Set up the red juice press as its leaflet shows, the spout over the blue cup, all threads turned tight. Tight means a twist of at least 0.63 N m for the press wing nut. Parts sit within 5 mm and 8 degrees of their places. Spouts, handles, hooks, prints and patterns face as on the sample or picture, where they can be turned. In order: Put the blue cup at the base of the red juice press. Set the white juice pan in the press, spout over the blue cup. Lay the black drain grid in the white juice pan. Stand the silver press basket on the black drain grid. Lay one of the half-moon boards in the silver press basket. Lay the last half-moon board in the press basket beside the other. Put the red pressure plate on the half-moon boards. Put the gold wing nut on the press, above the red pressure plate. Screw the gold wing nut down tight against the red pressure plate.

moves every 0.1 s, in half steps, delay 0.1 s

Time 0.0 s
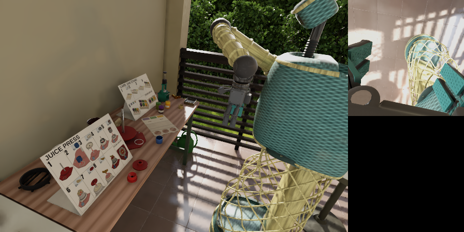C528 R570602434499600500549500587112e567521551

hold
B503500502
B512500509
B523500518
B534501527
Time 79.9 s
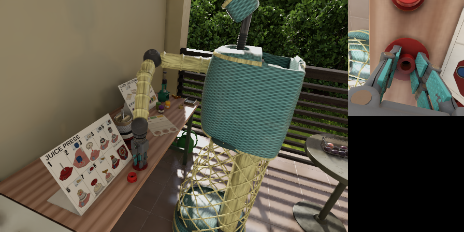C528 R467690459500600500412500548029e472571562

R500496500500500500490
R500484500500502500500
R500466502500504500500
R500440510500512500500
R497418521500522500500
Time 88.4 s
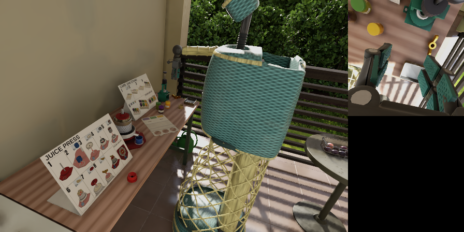C528 R514634684500600499534501594060e633572686

R525582593
R519592580
R514602567
R512608549
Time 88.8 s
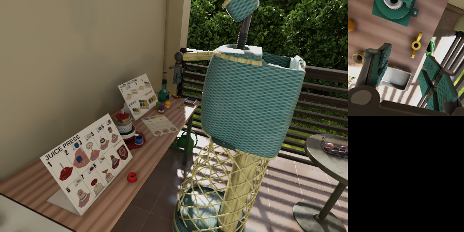C528 R519653703500600499534501594060e637577685

R508606531
R504588517
R501562506
R500536498
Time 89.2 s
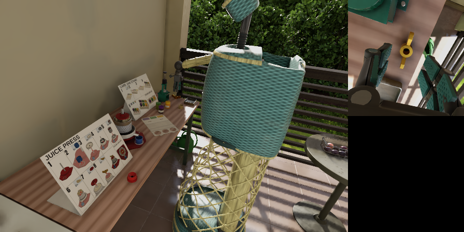C528 R521674710500600499534501594060e632576686

hold
R499500496
hold
hold
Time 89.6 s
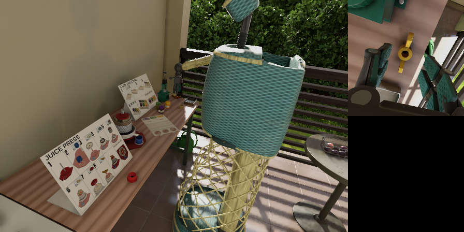C528 R521677710500600500534500594060e630575687

hold
hold
R499500494
R499500494
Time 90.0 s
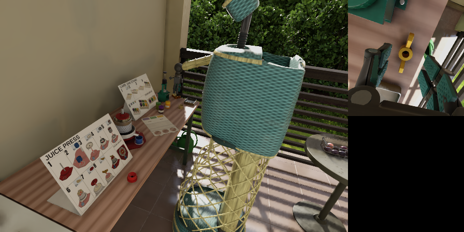C528 R521676709500600500534500594060e630575687

hold
hold
hold
R502518501e499508502
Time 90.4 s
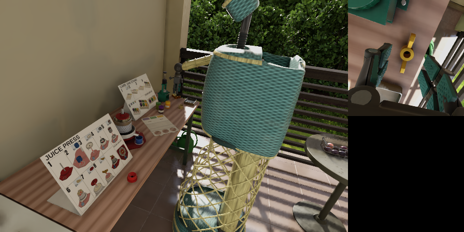C528 R520676709500600500533500594060e630575687

R503536503
R503554503
R499558504500498500500
R500550502
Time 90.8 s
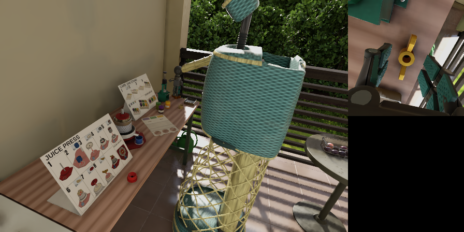C528 R521685709500600500533500594060e628576687

R500532500
R502516500
hold
hold
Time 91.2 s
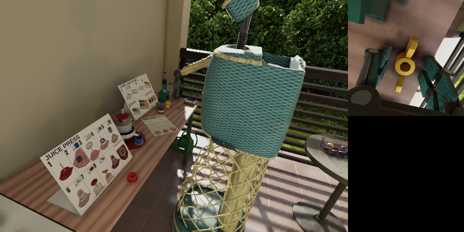C528 R521691710500600500533500595060e623575688

hold
hold
hold
R499494496
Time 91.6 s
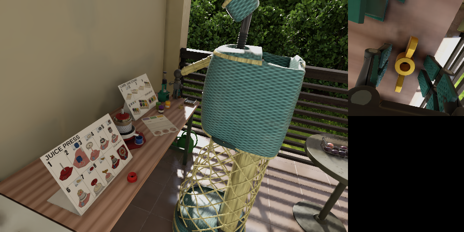C528 R521691710500600500533500595060e624575688

hold
hold
hold
R500500498500500500460
R500500498500500500460
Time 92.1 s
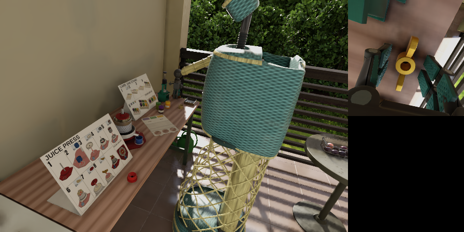C528 R521690709500600500533500595060e624575688

R500500498500500500460
R500500498500500500460
R500500498500500500490
R500500500500500500490
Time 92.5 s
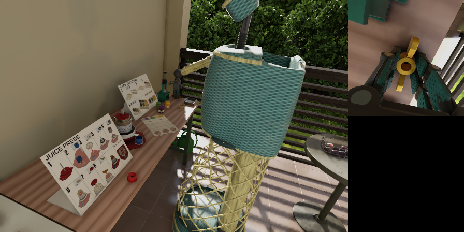C528 R521690709500600500533500595029e624575688

R500496500500500500490
R502482500
R500462498
R499430496
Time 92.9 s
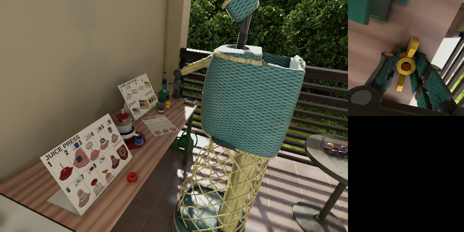C528 R521689709500600500533500595029e625575688

R498404492
R496384484
R496376474
R490374459
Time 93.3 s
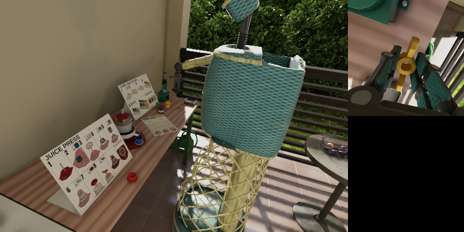C528 R521671708500600500533500594029e633576686

R485378446
R480384433
R474392420
R469404407
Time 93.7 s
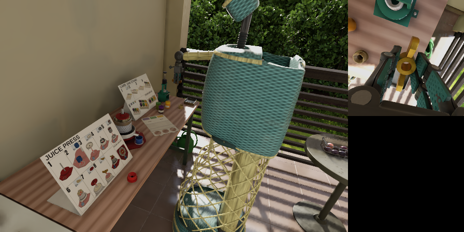C528 R518646699500600500533500594029e636576685

R467416397
R460428388
R458440385
R455452381e452462506
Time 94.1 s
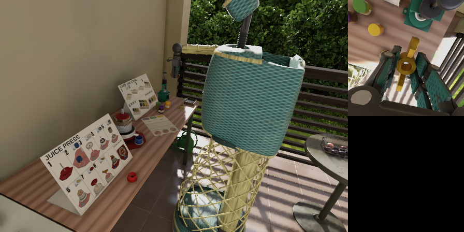C528 R511627679500600500533500594029e630568686

R453462382
R451474382
R449480385
R448486389
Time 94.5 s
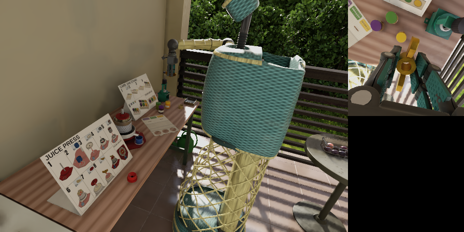C528 R501618653500600501533499594029e615556687

R449492393
R447498391496502501500
R441498385
R438498379e379452470
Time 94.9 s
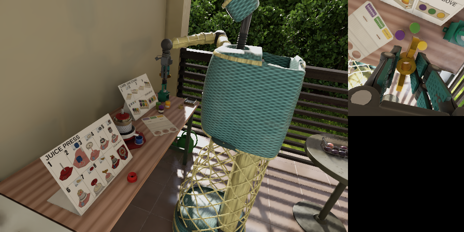C528 R490616630500600500533500594029e595543685

R436502380
R435506384
R436510388
R434512388
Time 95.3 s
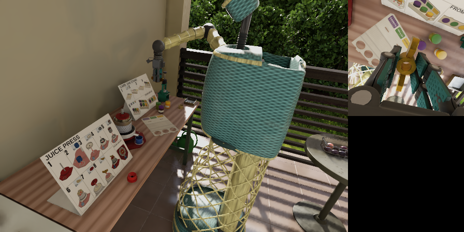C528 R476617605500600500533500594029e568532677

R429512387
R427514388
R428516390
R426518392
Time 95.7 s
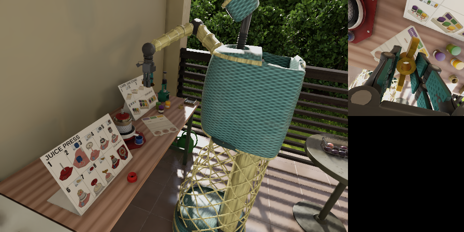C528 R461620582501600500534500594029e542526663

R425520393
R423520395
R422520398
R423520403
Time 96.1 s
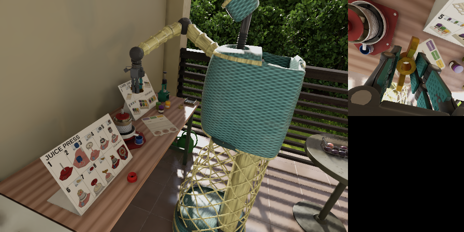C528 R445624559501600500533500594029e519527645

R430518414
R445514435
R463510460
R483504480
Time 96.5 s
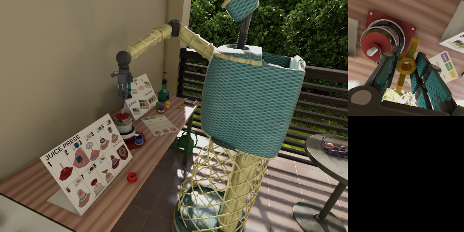C528 R430628542501600500533500594029e503530629

hold
hold
hold
hold
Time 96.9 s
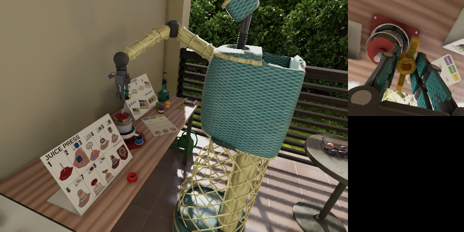C528 R428628539500600499533501594029e501531627

hold
R500500502
R501502504
hold
hold
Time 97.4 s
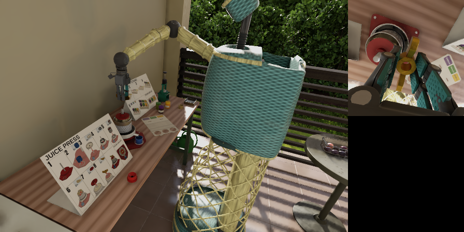C528 R428629540500600499533501594029e501531627

hold
R504498481
R507498461502500500500
R510500438
R510502423
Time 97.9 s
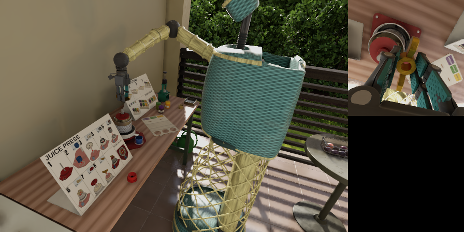C528 R429629536500600499533500594029e499531625

R509508436
R507514459
R504520483
R501524496
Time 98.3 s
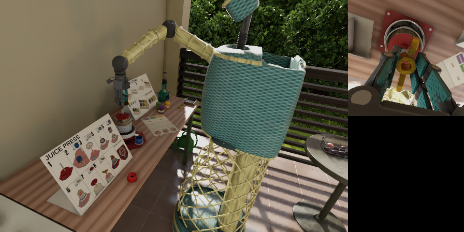C528 R430631523500600500533500594029e494531616

R500524498500500500500
R500522498
R500520500
R502520501500504500500
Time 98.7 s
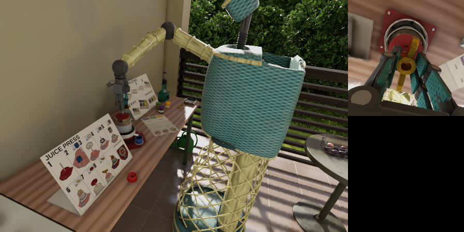C528 R430636522500600500534500594029e493534615

R502512500500518500500
R502502500502534500500
R502498500501554498500
R502498500501570498500
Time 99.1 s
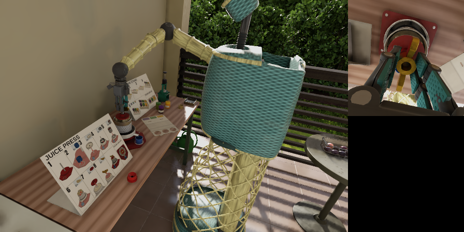C528 R430639522500600500545500589029e492534614

R502498500501578498500
R502498500501578498500e505466476
R502494500501578498500
R502494500502574500540
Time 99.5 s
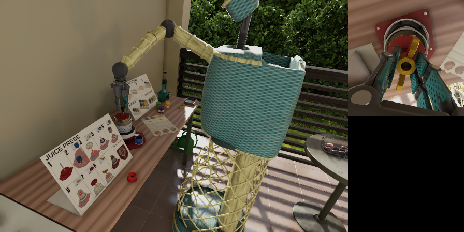C528 R430639522500600499585500553029e493529611

R502492500502548500540
R502492500501518498540
R500498500500502498540
R500502500500500500532
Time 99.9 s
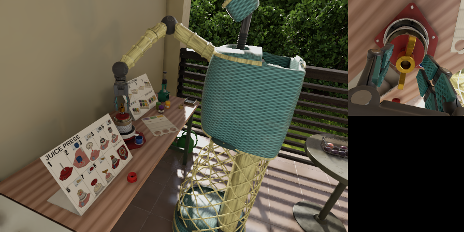C528 R430638522500600499598500519068e494525608

hold
hold
hold
hold
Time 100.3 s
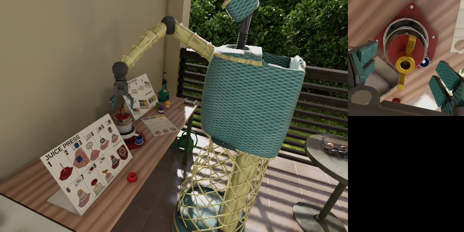C528 R431638522500600499598500519099e494525608

hold
R520506559500504500500
R546512606502508500500
R587508588500510500500e556468571
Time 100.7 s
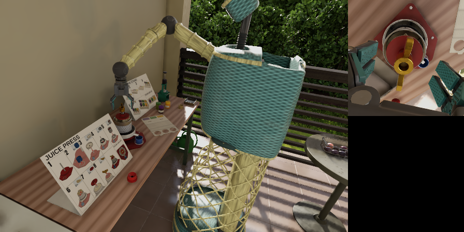C528 R432639526501600500598500518099e495524611

R615504524500508500500
R595500442502508500500
R552500384502510500500
R500502366501510498500
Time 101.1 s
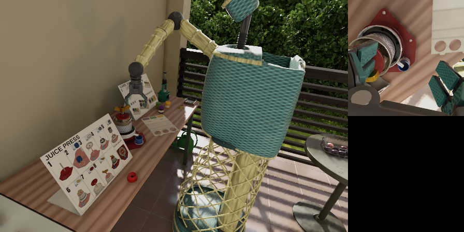C528 R451640533499600499599501512099e503517618

R460502384500508498500
R418502442500508500500e459530440
R397502507498508500500e476534485
R421502573498508500500
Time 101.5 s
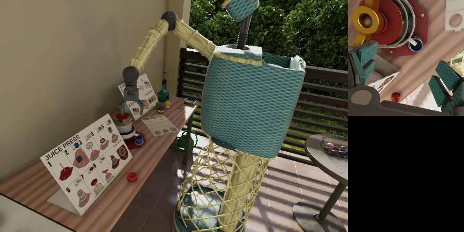C528 R445641511500600501600500504099e493519599

R469502617498510500500
R529500620500510500500
R573498589500510502500
R594500516500510502500
